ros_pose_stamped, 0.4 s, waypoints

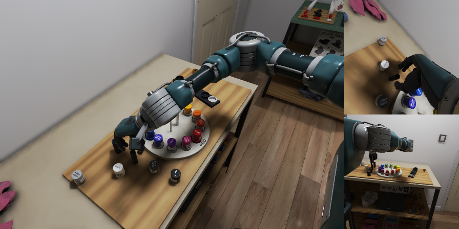R 557 61 89, 0 1 -100, 97 23 0, 39, tips 15 20 124, 23 74 126, 6 74 125, -10 40 66, -21 39 59. Base. Camera 233 289 609, 42 -57 -71, -82 -58 -1
pose: {position: {x: 0.5568, y: 0.0611, z: 0.0891}, orientation: {x: -0.619, y: -0.785, z: -0.002, w: 0.002}}
gripper: {position: 0.0389}
thumb: {thumb_x: 0.0150, thumb_y: 0.0199, thumb_z: 0.1243}
index: {index_x: 0.0235, index_y: 0.0738, index_z: 0.1257}
middle: {middle_x: 0.0063, middle_y: 0.0738, middle_z: 0.1254}
ring: {ring_x: -0.0095, ring_y: 0.0400, ring_z: 0.0661}
little: {little_x: -0.0212, little_y: 0.0391, little_z: 0.0594}
base: {forward: 0.0000, left: 0.0000, turn_left: 0.000}

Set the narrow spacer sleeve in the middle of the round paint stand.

pose: {position: {x: 0.5559, y: 0.0599, z: 0.0644}, orientation: {x: -0.619, y: -0.785, z: -0.002, w: 0.002}}
gripper: {position: 0.0238}
thumb: {thumb_x: 0.0151, thumb_y: 0.0273, thumb_z: 0.1243}
index: {index_x: 0.0235, index_y: 0.0634, index_z: 0.1257}
middle: {middle_x: 0.0063, middle_y: 0.0650, middle_z: 0.1255}
ring: {ring_x: -0.0096, ring_y: 0.0400, ring_z: 0.0662}
little: {little_x: -0.0209, little_y: 0.0391, little_z: 0.0595}
base: {forward: -0.0001, left: -0.0001, turn_left: 0.000}
